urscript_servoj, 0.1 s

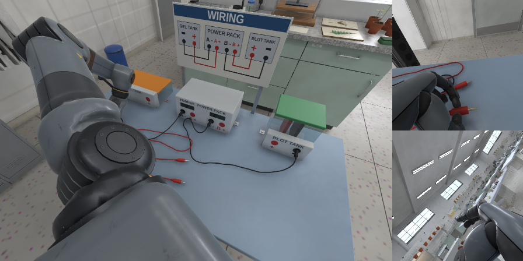R joints 108 82 -61 135 -145 74 -6, 510 -43 569, 71 69 12, 68 -72 12, 96, tips 17 -13 122, 29 106 123, 6 107 125, -18 107 121. L joints 58 104 -121 61 -58 82 6, 160 709 25, -22 33 -92, 70 71 9, 1, tips 18 -34 107, 25 -57 108, 6 -45 64, -14 -43 56. Torso joints 615. Base. Head 49 49. Camera 102 60 567, 43 50 -75, 75 -66 0
servoj([1.8842, 1.4314, -1.0625, 2.3524, -2.5374, 1.2939, -0.1068]) # right
rq_move(0) # right
set_thumb([0.017, -0.013, 0.122]) # right
set_index([0.029, 0.106, 0.123]) # right
set_middle([0.006, 0.107, 0.125]) # right
set_ring([-0.018, 0.107, 0.121]) # right
servoj([1.0149, 1.8235, -2.1158, 1.0680, -1.0140, 1.4344, 0.1128]) # left
rq_move(253) # left
set_thumb([0.018, -0.034, 0.107]) # left
set_index([0.025, -0.057, 0.108]) # left
set_middle([0.006, -0.045, 0.064]) # left
set_ring([-0.014, -0.043, 0.056]) # left
set_torso([0.615])
set_base([0.000, 0.000, 0.0000])
set_head([0.8526, 0.8493])

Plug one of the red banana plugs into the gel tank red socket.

servoj([1.8846, 1.4289, -1.0630, 2.3511, -2.5375, 1.2948, -0.1076]) # right
servoj([1.0863, 1.8909, -2.0644, 1.1724, -1.1927, 1.4523, 0.0954]) # left
rq_move(255) # left
set_thumb([0.019, -0.037, 0.106]) # left
set_index([0.025, -0.054, 0.107]) # left
set_ring([-0.013, -0.043, 0.056]) # left
set_base([0.000, 0.000, -0.0006])
set_head([0.8496, 0.8486])
